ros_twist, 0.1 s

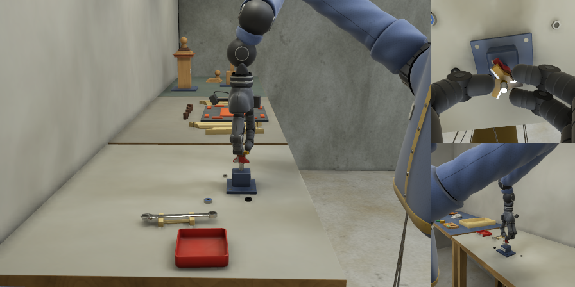R 580 -72 103, 0 0 -100, -8 -100 0, 17, tips 0 -21 159, 15 19 160, -15 18 160. Base. Camera 447 1229 440, 15 -96 -23, -99 -15 -1

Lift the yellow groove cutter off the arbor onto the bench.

twist: {linear: {x: 0.000, y: 0.000, z: 0.000}, angular: {x: 0.00, y: 0.00, z: 0.00}}
gripper: {position: 0.009}
thumb: {thumb_x: 0.000, thumb_y: 0.017, thumb_z: 0.000}
index: {index_x: 0.000, index_y: -0.017, index_z: 0.000}
middle: {middle_x: 0.000, middle_y: -0.017, middle_z: 0.000}
cmd_vel: {linear: {x: 0.000, y: 0.000}, angular: {z: 0.00}}
